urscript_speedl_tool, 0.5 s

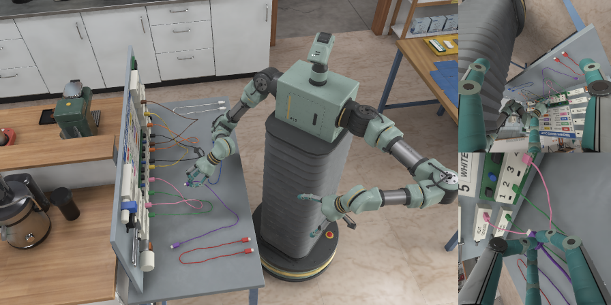R -221 1341 1035, -68 70 -22, 70 71 7, 5, tips 0 -4 140, 13 3 144, -14 3 144. L 277 1205 771, -41 85 34, -22 27 -94, 142, tips 0 82 147, 71 -41 147, -71 -41 147. Base. Camera 1491, -3 74 67, 100 4 0

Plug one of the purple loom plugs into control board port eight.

speedl(in_tool([0.214, -0.086, 0.056, 0.04, 0.07, 0.17]), a=5) # right
rq_move(229) # right
set_thumb([0.000, -0.002, 0.002]) # right
set_index([-0.002, 0.000, -0.002]) # right
set_middle([0.000, 0.000, -0.002]) # right
speedl(in_tool([-0.001, -0.001, 0.001, 0.00, 0.00, 0.00]), a=5) # left
rq_move(0) # left
set_thumb([0.000, 0.000, 0.000]) # left
set_index([0.000, 0.000, 0.000]) # left
set_middle([0.000, 0.000, 0.000]) # left
set_base([0.000, 0.000, 0.000])
